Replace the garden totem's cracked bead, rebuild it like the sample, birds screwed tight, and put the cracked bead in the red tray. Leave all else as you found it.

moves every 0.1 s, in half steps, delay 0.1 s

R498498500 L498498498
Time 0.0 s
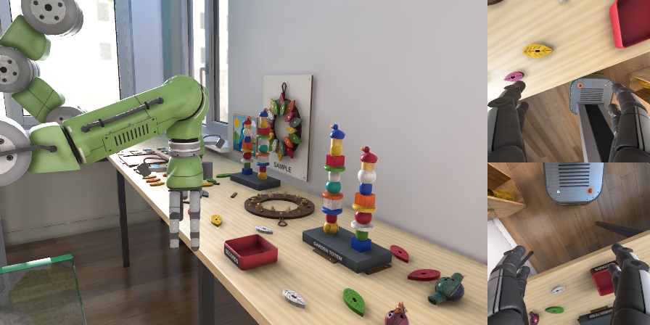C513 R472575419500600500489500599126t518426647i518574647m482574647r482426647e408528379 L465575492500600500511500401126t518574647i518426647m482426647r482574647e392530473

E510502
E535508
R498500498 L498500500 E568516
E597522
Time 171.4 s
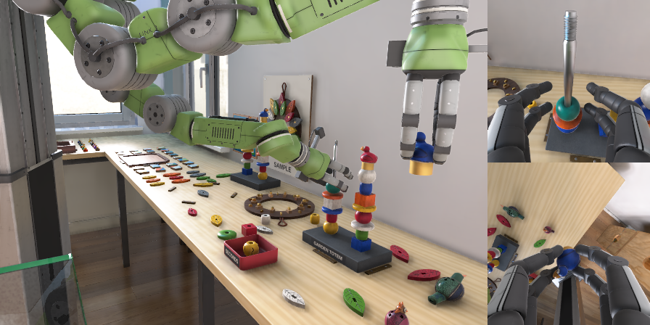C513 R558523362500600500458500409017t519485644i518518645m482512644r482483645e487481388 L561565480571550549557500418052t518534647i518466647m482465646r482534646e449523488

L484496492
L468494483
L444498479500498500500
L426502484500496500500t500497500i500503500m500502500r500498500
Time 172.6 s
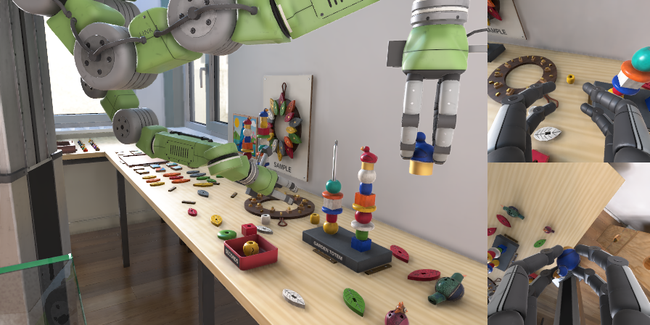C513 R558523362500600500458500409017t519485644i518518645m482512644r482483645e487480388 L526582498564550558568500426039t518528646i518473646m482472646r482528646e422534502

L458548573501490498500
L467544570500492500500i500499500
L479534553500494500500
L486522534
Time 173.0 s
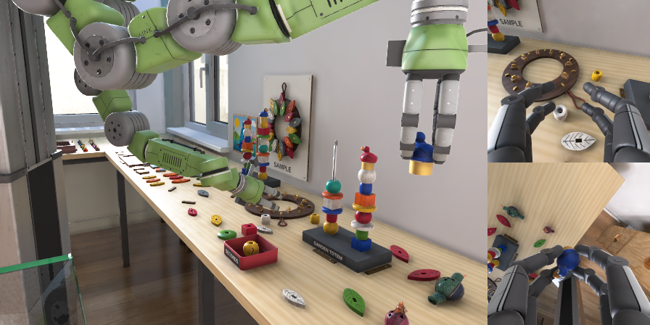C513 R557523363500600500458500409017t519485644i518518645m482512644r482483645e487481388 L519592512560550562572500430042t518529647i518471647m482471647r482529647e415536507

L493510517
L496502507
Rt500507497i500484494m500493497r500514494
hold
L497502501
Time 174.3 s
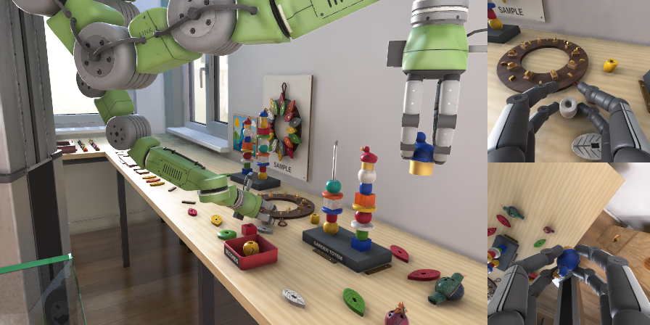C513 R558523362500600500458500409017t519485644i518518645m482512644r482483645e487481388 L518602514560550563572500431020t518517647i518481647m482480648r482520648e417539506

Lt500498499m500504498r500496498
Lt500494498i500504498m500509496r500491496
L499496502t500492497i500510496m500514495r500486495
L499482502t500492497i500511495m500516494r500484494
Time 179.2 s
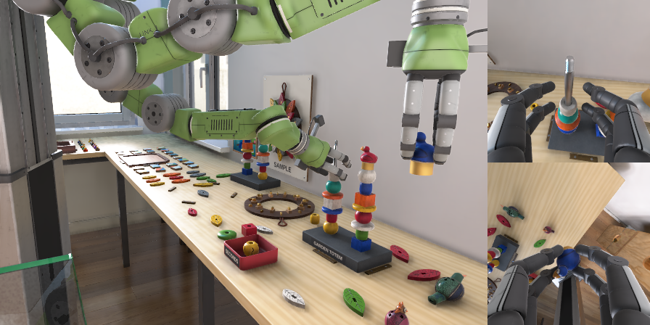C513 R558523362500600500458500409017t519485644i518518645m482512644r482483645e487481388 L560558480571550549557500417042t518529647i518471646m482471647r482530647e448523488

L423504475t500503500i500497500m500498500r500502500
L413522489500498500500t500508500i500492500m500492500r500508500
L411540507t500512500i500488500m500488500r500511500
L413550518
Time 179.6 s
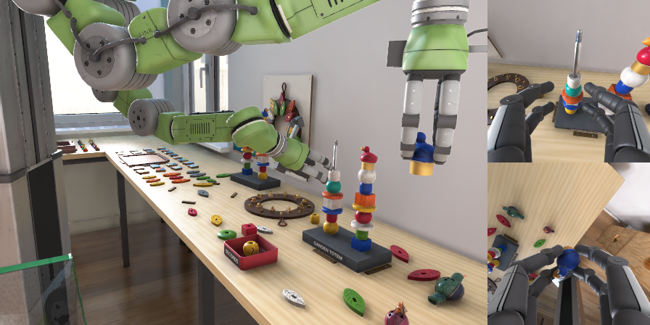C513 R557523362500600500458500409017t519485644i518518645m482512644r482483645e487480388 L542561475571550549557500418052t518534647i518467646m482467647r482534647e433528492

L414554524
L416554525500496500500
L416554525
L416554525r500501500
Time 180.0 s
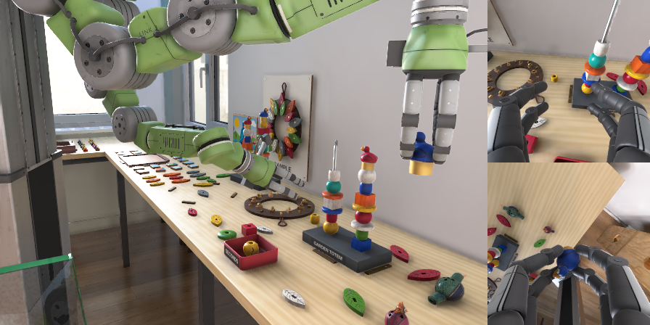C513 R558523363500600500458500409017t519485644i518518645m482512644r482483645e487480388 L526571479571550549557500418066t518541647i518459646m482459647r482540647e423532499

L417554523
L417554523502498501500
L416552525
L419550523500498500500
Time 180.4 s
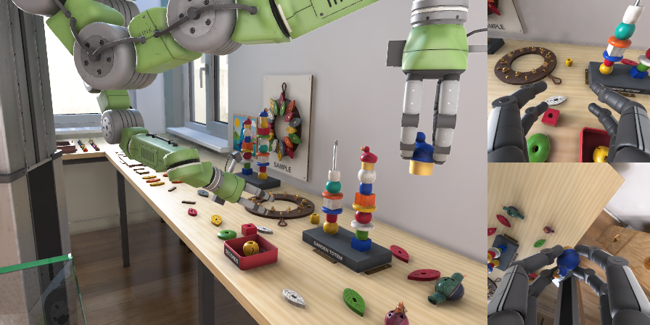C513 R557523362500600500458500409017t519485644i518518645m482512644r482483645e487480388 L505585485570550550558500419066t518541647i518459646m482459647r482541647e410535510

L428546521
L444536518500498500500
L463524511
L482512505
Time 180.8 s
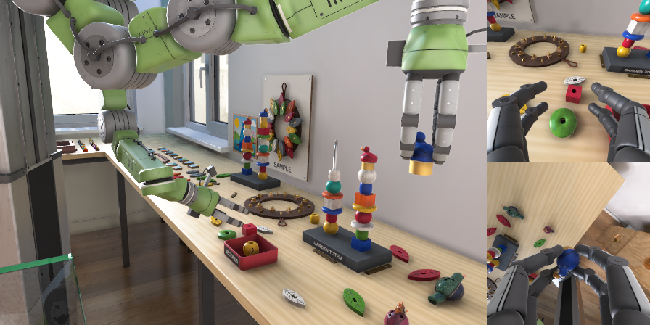C513 R557523363500600500458500409017t519485644i518518645m482512644r482483645e487480388 L491593489570550551559500419067t518541647i518459646m482459647r482541647e406536516

L493504503
hold
hold
L497516501
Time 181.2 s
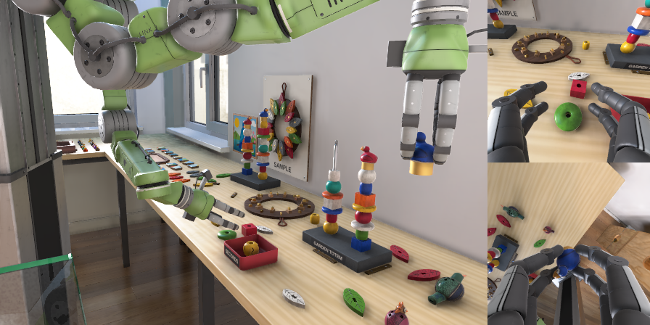C513 R558523362500600500458500409017t519485644i518518645m482512644r482483645e487481388 L490595489570550551559500419067t518541647i518459646m482459647r482541647e406536517

L494534501
L496536502
L500530500t500497500i500503500m500503500r500497500
L498520499t500492500i500508500m500508500r500492500
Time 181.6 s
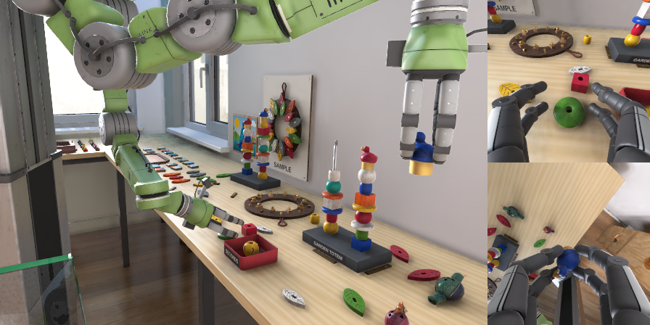C513 R558523362500600500458500409017t519485644i518518645m482512644r482483645e487481388 L490602489570550551559500419066t518541647i518459646m482459647r482541647e407538515

L496510502t500488500i500512500m500512500r500488500
Lt500488500i500512500m500512500r500488500
L499500502t500498499i500503499m500504499r500496499
Lt500498499i500505499m500508498r500493498
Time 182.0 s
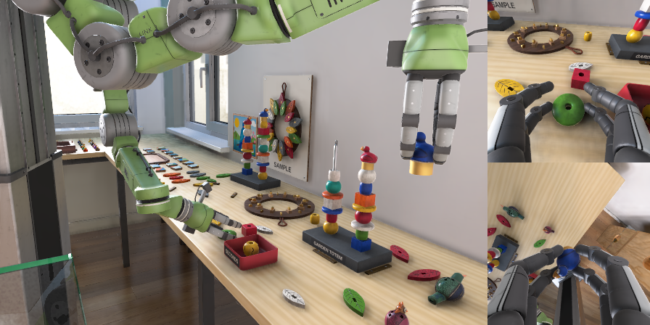C513 R557523362500600500458500409017t519485644i518518645m482512644r482483645e487481388 L490603489570550551559500419042t518529647i518471646m482467647r482533647e407538514

Lt500495498i500509498m500513497r500487497
Lm500514497r500486497
Li500507498
Li500503499m500513497
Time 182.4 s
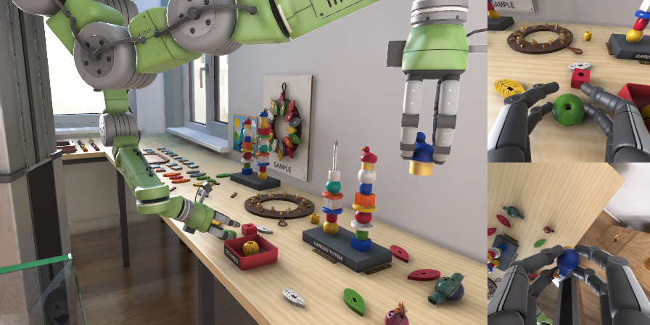C513 R558523362500600500458500409017t519485644i518518645m482512644r482483645e487481388 L490603489570550551559500419030t518524645i518479645m482468646r482532646e407538514

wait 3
Ri501483493m501494497r501515494
Ri501483493m501494497r501515494
Ri501483494m501494498r501515494
Ri501483493m501494498r501515494
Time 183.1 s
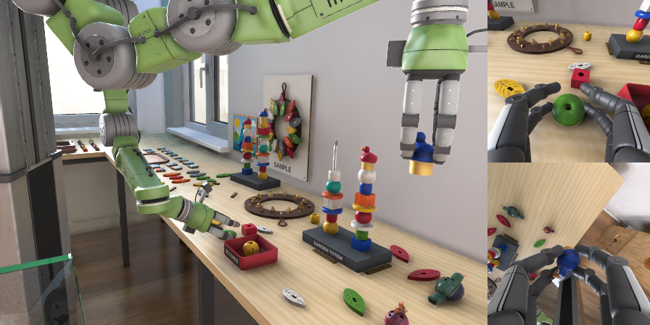C513 R558523362500600500458500409017t519485644i518518645m482512644r482483645e487481388 L490603489570550551559500419028t518524645i518480644m482468646r482532646e407538514

L497492501
Ri501483493m501494498r501515494 L497476501
Ri501483493m501494498r501515494 L502454501
Ri501483493m501494498r501515494 L509432501
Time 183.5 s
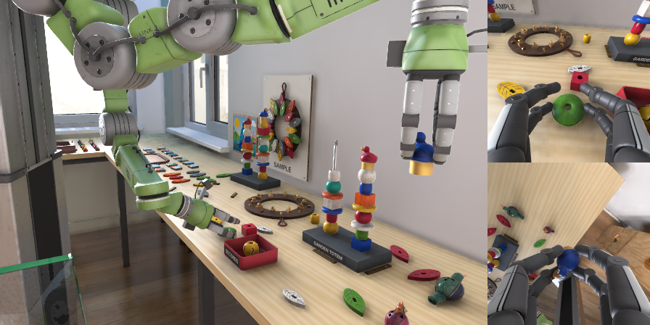C513 R558523362500600500458500409017t519485644i518518645m482512644r482483645e487481388 L490598489570550551559500419028t518524645i518480644m482468646r482532646e406537516

Ri501483493m501494498r501515494 L521416497
Ri501483493m501493498r501515494 L535410495
Ri501483493m501493498r501515494 L551412493
Ri501483493m501494497r501515494 L560416490501500498500
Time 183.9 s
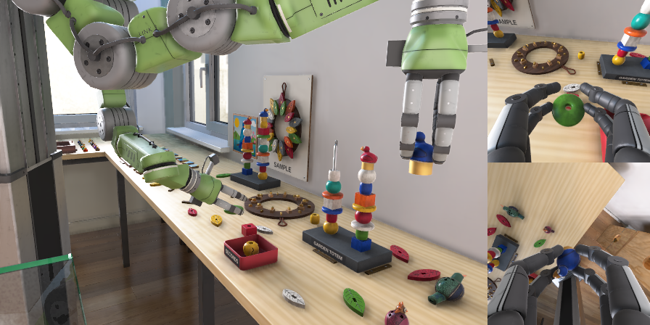C513 R557523363500600500458500409017t519485644i518518645m482512644r482483645e487481388 L496582488570551551559500419028t518524645i518480644m482468646r482532646e406534516

Ri501483493m501494497r501515494 L564420488501502498500
Ri501483493m501494497r501515494 L563422489
Ri501483493m501494498r501515494 L564420490
Ri501483493m501494498r501515494 L564420490
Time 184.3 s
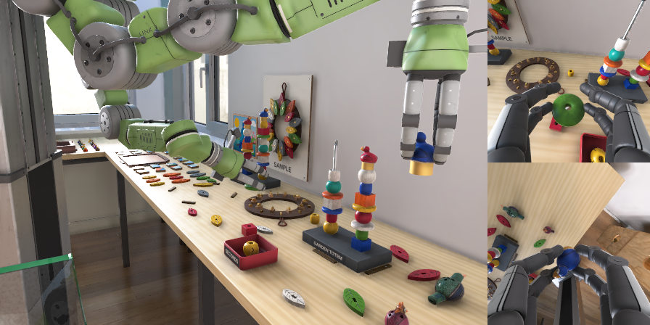C513 R558523362500600500458500409017t519485644i518518645m482512644r482483645e487481388 L513562484570550551558500419028t518524645i518480644m482468646r482532646e413531507

Ri501483493m501494498r501515494 L563422489
Ri501483493m501494498r501515494 L564422488500502500500
Ri501483493m501494498r501515494 L564420488
Ri501483493m501494498r501515494 L563420489
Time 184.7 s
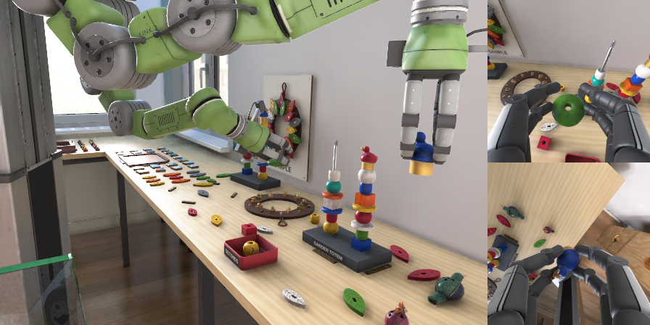C513 R558523362500600500458500409017t519485644i518518645m482512644r482483645e487481388 L526547482570550550558501419028t518524645i518480644m482468646r482532646e421528500

Ri501483493m501494498r501515494 L564422490499502497500
Ri501483493m501494498r501515494 L566424492
Ri501483493m501494498r501515494 L571430495
Ri501483493m501494498r501515494 L579442498
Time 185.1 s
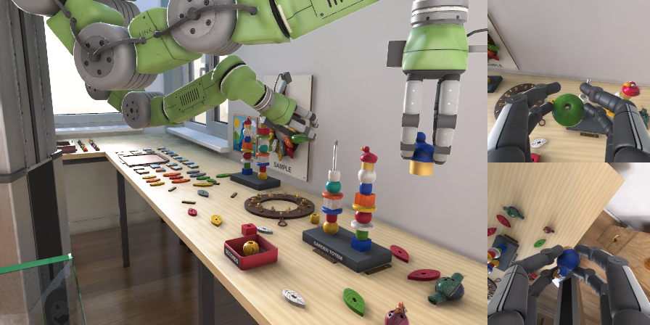C513 R558523362500600500458500409017t519485644i518518645m482513644r482483645e487481388 L541530480571550550557500418028t518524645i518480644m482468646r482532646e434521492

Ri501483493m502494498r501515494 L583468503500502500500
Ri501483493m502494498r501515494 L578502509
Ri502483493m502494498r501515494 L558526510
Ri502483493m502494498r502515494 L524536507
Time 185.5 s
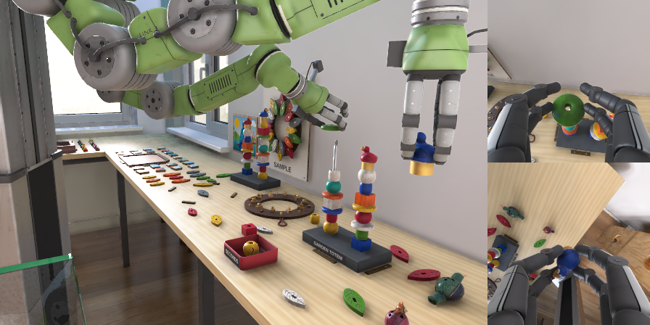C513 R558523362500600500458500409017t519485644i518518645m482513644r482483645e487481388 L560527480571550550557501418028t518524645i518480644m482468646r482532646e450514487

Ri502483493m502494498r502515494 L502536504
Ri502483493m502494498r502515494 L494530501
Ri502483493m502494498r502515494 L494518501
Ri502483493m502494498r502515494 L494510501
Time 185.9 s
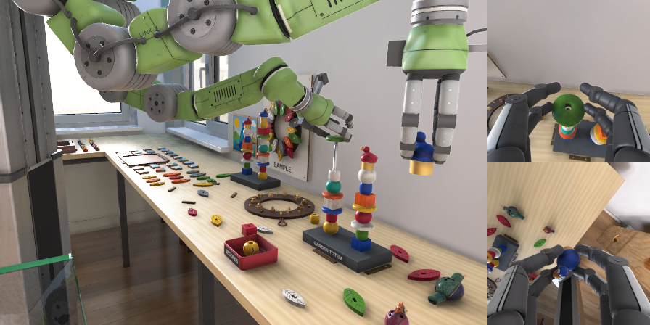C513 R557523362500600500458500409017t519485644i518518645m482512644r482483645e487481388 L561533481571550550557500418028t518524645i518480644m482468646r482532646e450516487

Ri502483493m502494498r502515494
Ri502483493m502494498r502515494 L499500502
Ri502483493m502494498r502515494
Rt499506498i502483493m502494498r502515494
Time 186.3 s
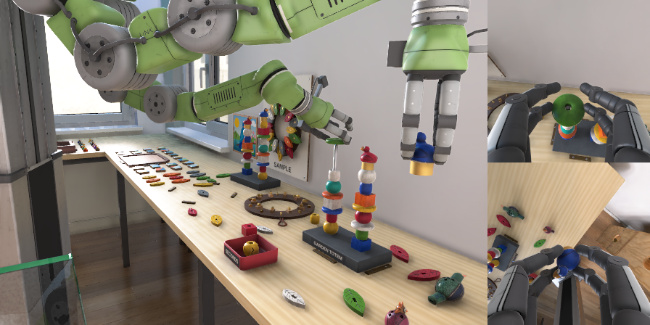C513 R558523362500600500458500409017t519485644i518518645m482513644r482483645e487481388 L561534481571550549557500418028t518524645i518480644m482468646r482532646e450517487

Ri502483493m502494498r502515494
Ri502483493m502494498r502515494
Ri502483493m502494498r502515494
Ri502483493m502494498r502515494
Ri502483493m502494498r502515494
Ri502483493m502494498r502515494
Ri502483493m502494498r502515494 L496504502
Ri502483493m502494498r502515494 L496518502
Ri502483493m502494498r502515494 L497538501
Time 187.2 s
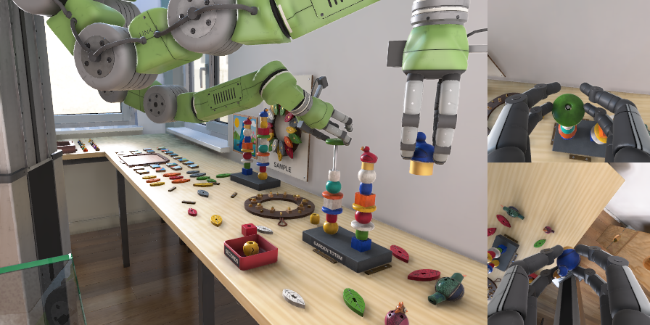C513 R558523362500600500458500409017t518485644i518518645m482513644r482483645e487481388 L561535481571550549557500418028t518524645i518480644m482468646r482532646e450517487

Ri502483493m502494498r502515494 L497556501
Ri502483493m502494498r502515494 L496558502
Ri502483493m502494498r502515494 L496550502
Ri502483493m502494498r502515494 L499538502t500501501i500498501m500511498r500489498
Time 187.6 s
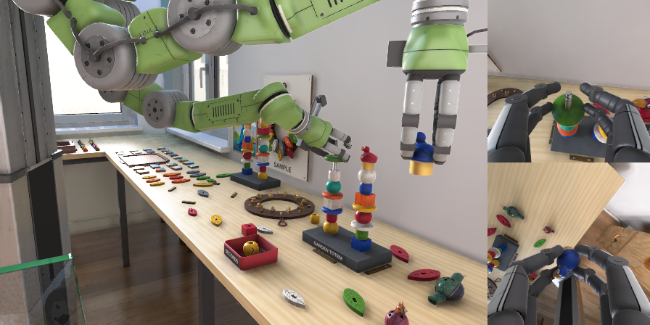C513 R558523362500600500458500409017t518485644i518518645m482513644r482483645e487481388 L561547481571550549557500418028t518524645i518480644m482468646r482532646e449520488

Ri502483493m502494498r502515494 L496524502t500508501i500490502m500503499r500497499
Ri501483493m502494498r501515494 L496512502t500515501i500482502m500494500r500506500
Ri501483493m502494498r501515494 Lt500515501i500481502m500492500r500509500
Ri501483493m502494498r501515494 Lm500491500r500510500
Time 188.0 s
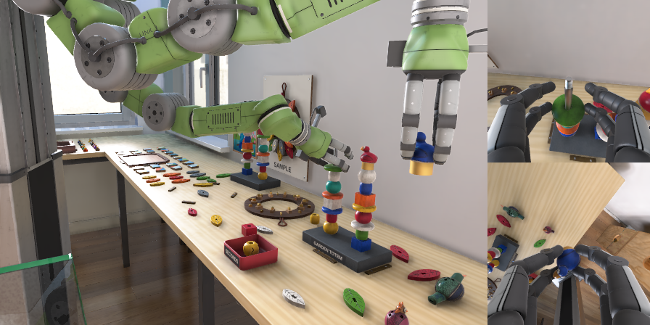C513 R558523362500600500458500409017t518485644i518518645m482513644r482483645e487481388 L561552481571550549557500418056t518537646i518465646m482463646r482536646e449522488

Ri501483493m502494498r501515494 Lm500495500r500506500
Ri501483493m501494498r501515494 Lr500502500
Ri501483493m501494498r501515494 L491498496
Ri501483493m501494498r501515494 L476494486
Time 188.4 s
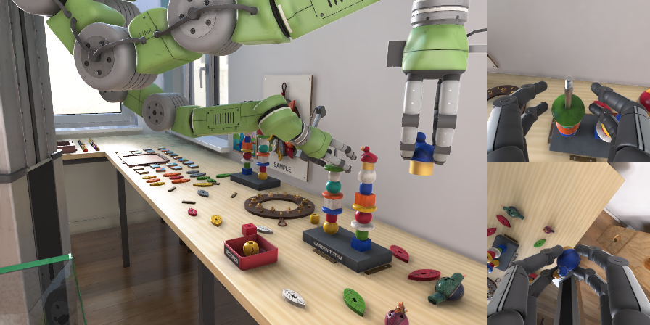C513 R558523362500600500458500409017t518485644i518518645m482513644r482483645e487481388 L561552480571550549557500418066t518541646i518459647m482459646r482542646e449522488

Ri501483493m501494498r501515494 L451496479
Ri501483493m501494498r501515494 L428506475500502500500
Ri501483493m501494498r501515494 L417524487500504500500t500495500i500505500m500506500r500494500
Ri501483493m501494498r501515494 L418546510500504500500i500510500m500510500r500489500
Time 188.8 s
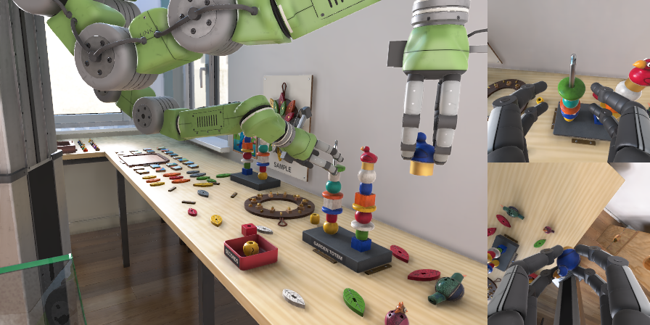C513 R558523362500600500458500409017t518485644i518518645m482513644r482483645e487480388 L547554475572550548555500417065t518540647i518460647m482459646r482541646e438526490

Ri501483493m501494498r501515494 L423562525500504500500t500495500i500505500m500505500r500495500
Ri501483493m501494498r501515494 L427568533500506500500t500495500i500505500m500505500r500495500
Ri501483493m501494498r501515494 L428568536500508500500t500495500i500503500m500503500r500497500
Ri501483493m501494498r501515494 L426570534500508500500t500498500i500505499m500504500r500496500
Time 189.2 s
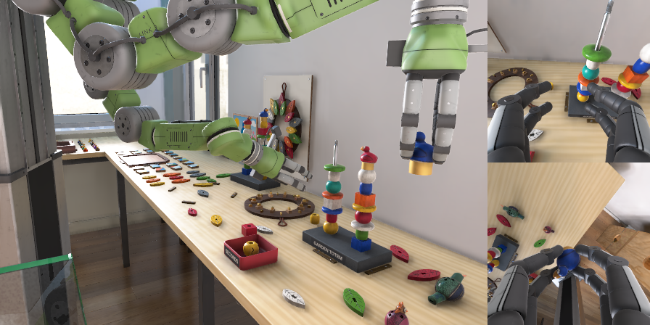C513 R558523363500600500458500409017t518485644i518518645m482513644r482483645e487480388 L531569481574550544551500414050t518533647i518467647m482467647r482533646e422533501

Ri501483493m501494498r501515494 L426570534500506500500t500494499i500511498m500510499r500490499
Ri501483493m501494498r501515494 L427568533501506498500t500498500i500502500m500502500r500498500
Ri501483493m501494498r501515494 L430566532501506498500t500499500i500498500m500499500r500501500
Ri501483493m501494498r501515494 L433564532500506500500t500502501i500495501
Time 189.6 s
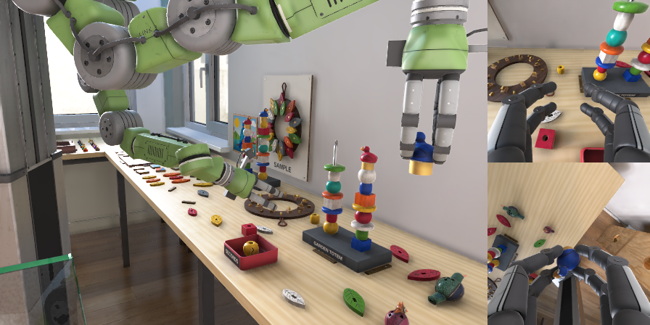C513 R557523362500600500458500409017t518485644i518518645m482513644r482483645e487480388 L517582487577550541547500412041t518530646i518473646m482472646r482528646e411536509

Ri501483493m501494498r501515494 L442554528t500501500
Ri501483493m501494498r501515494 L458538520500502500500
Ri501483493m501494498r501515494 L475522512500502500500
Ri501483493m501494498r501515494 L488510507
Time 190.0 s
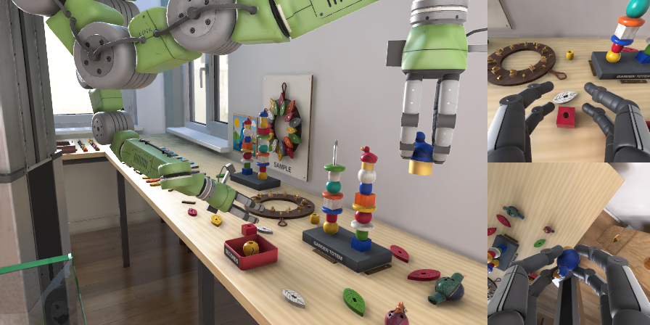C513 R557523363500600500458500409017t518485644i518518645m482513644r482483645e487480388 L506593492578550539544500410046t518531646i518469647m482470646r482530646e403537516

Ri501483493m501494498r501515494
Ri501483493m501494498r501515494
Ri501483493m501494498r501515494
Ri501483493m501494498r501515494 L499508502
L499526502
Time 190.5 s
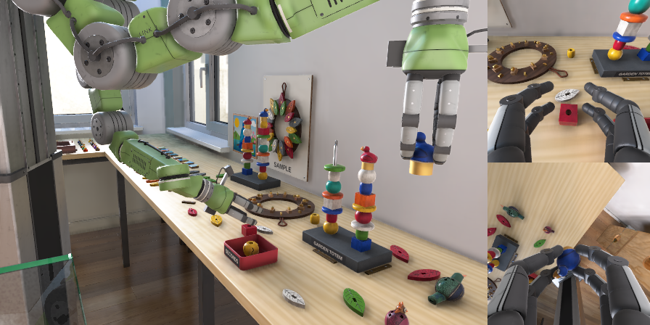C513 R558523362500600500458500409017t518485644i518518645m482513644r482483645e487481388 L505593493578550538544500410046t518531646i518469647m482470646r482530646e402537517

L499536502
L497534501
L497526501t500495500i500506500m500505500r500495500
L500512500t500489500i500511500m500511500r500490500
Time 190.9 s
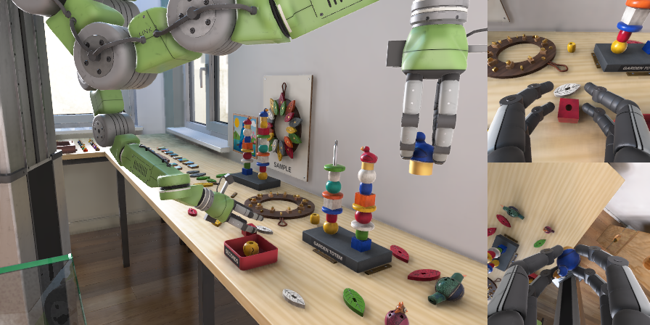C513 R558523362500600500458500409017t518485644i518518645m482513644r482483645e487481388 L505601493578550539544500410046t518531646i518469647m482470646r482530646e404539515

L498506503t500488500i500512500m500512500r500489500
Lt500489500i500511500m500511500r500489500
L497500501t500500499i500503499m500503499r500497499
Lt500499498i500505497m500508497r500492497
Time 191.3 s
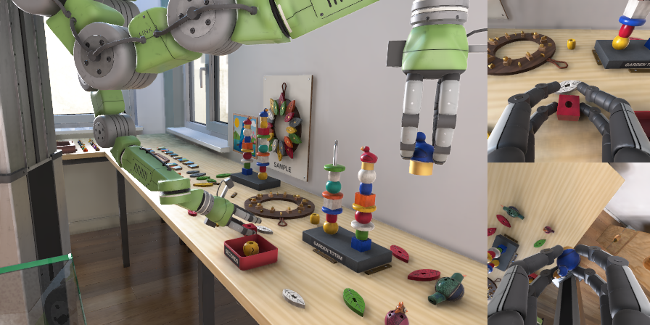C513 R557523362500600500458500409017t518485644i518518645m482513644r482483645e487481388 L505602493578550538544500410019t518517646i518482647m482477647r482523647e404539515

Lt500497498i500508496m500512495r500488495
hold
Lt500497499r500488496
Li500501499
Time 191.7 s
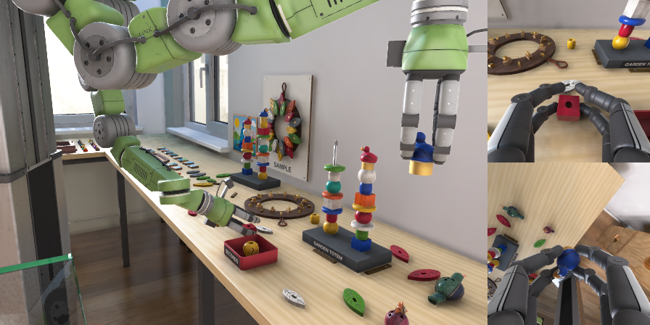C513 R558523362500600500458500409017t518485644i518518645m482513644r482483645e487481388 L505602493578550538544500410011t518515644i518488643m482478646r482523646e404539515

hold
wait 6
L499482502
L499460502
L504436501
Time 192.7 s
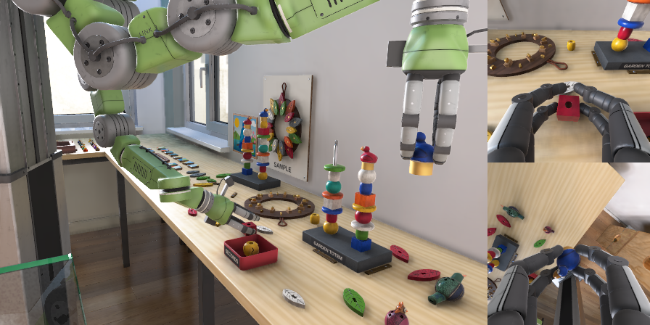C513 R558523362500600500458500409017t518485644i518518645m482513644r482483645e487481388 L505598493578550538544500410009t518514644i518489642m482478646r482523646e403538516

L512416496500498500500
L524406492500496500500
L537404489500494500500
L546408485
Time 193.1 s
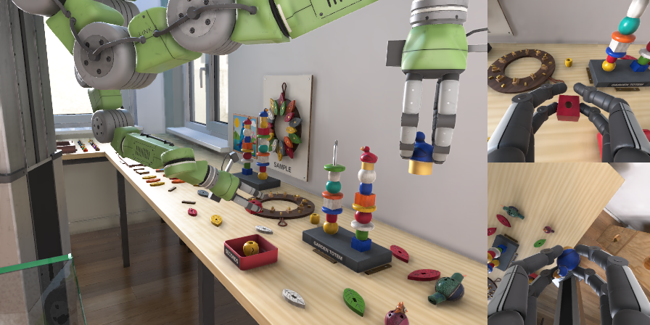C513 R557523363500600500458500409017t518485644i518518645m482513644r482483645e487481388 L510581491577550540546500411009t518514644i518489642m482478646r482523646e403535516

L552410484501496498500
L553410483501494498500
L551410481500494500500
L552410484498494499500
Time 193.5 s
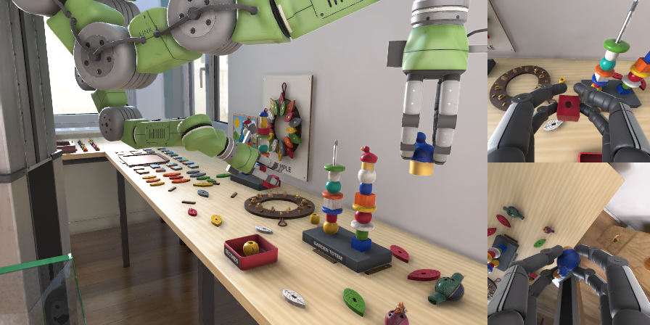C513 R558523362500600500458500409017t518485644i518518645m482513644r482483645e487481388 L523559487575550543550500413009t518514644i518489642m482478646r482523646e414532507

L552410484499494497500
L552410484500494500500
L552412484500494500500
L554412484
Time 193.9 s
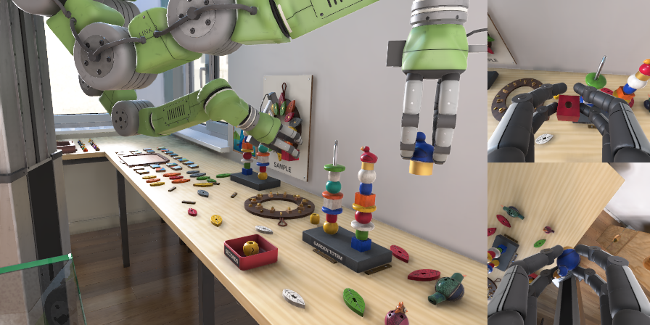C513 R558523362500600500458500409017t518485644i518518645m482513644r482483645e487481388 L534542484573550546553500415009t518514644i518489642m482478646r482523646e424528500

L557414483500496500500
L566426489500496500500
L577442494498496499500
L581478502e567460475
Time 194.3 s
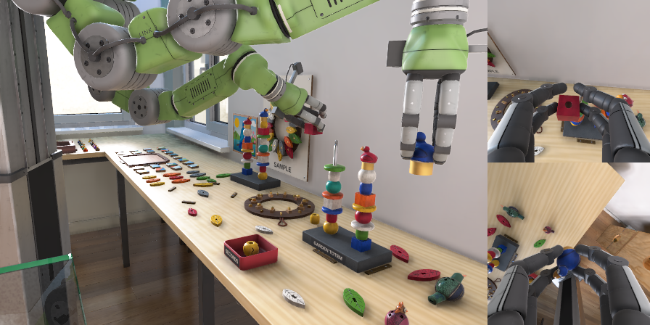C513 R558523362501600500458500409017t518485644i518518645m482513644r482483645e487481388 L550524480571550549557500418009t518514644i518489642m482478646r482523646e443517489

L573512506
L542534506
L511540505
L496534502
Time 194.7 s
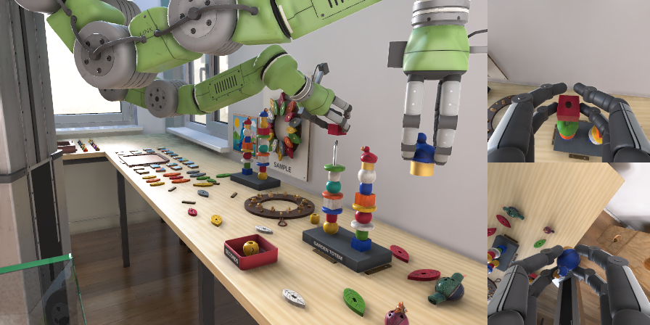C513 R558523362500600500458500409017t518485644i518518645m482513644r482483645e487480388 L561529481571550549557500418009t518514644i518489642m482478646r482523646e450514487

L494526501
hold
L497504501
hold
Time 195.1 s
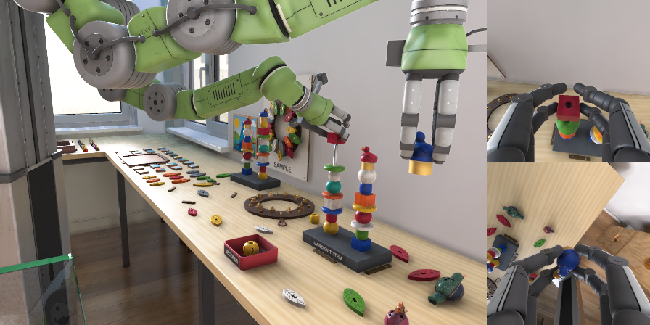C513 R557523362500600500458500409017t518485644i518518645m482513644r482483645e487480388 L561533481571550549557500417009t518514644i518489642m482478646r482523646e450516487

hold
hold
hold
hold
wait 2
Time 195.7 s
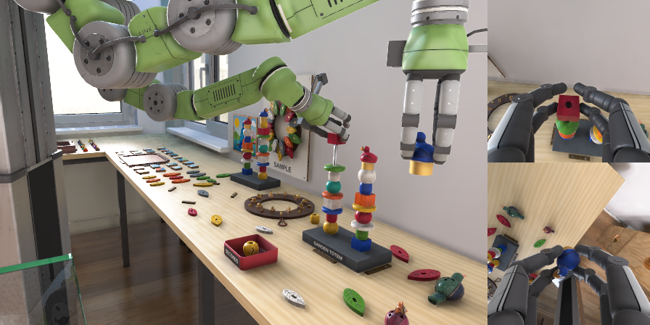C513 R558523362500600500458500409017t518485644i518518645m482513644r482483645e487480388 L561533481571550549556500417009t518514644i518489642m482478646r482523646e450516488

hold
L498498503
L498506503e505514496
L496524502e504518498
L496542502
L499552502
